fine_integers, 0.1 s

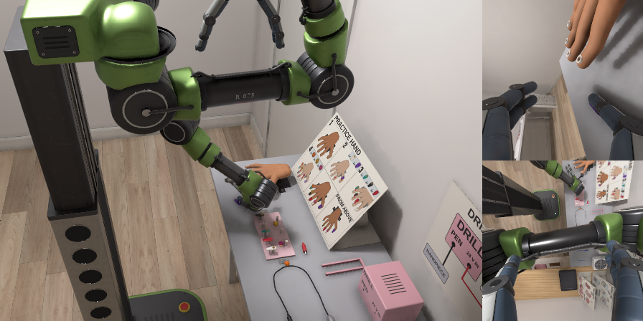R 276 -198 1628, 0 0 -100, 100 0 0, 126, tips 0 -75 146, 12 74 147, -12 74 147. L 375 214 838, -34 87 -35, 37 -22 -90, 78, tips 0 48 146, 12 -46 147, -12 -46 147. Base. Camera 88 -982 2021, 19 74 -65, 98 -22 3
27643,-19821,162779,-22204,-22201,32,12610,0,-7484,14559,1152,7362,14675,-1151,7362,14674,37529,21419,83755,-18368,-6034,713,7773,0,4838,14562,1151,-4645,14687,-1152,-4646,14688,0,0,0

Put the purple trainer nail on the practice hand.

27643,-19827,162778,-22202,-22200,43,12610,0,-7483,14560,1151,7360,14675,-1152,7360,14675,37161,21242,83788,-18345,-6096,825,7826,0,4838,14559,1152,-4665,14661,-1151,-4666,14661,-3,6,1
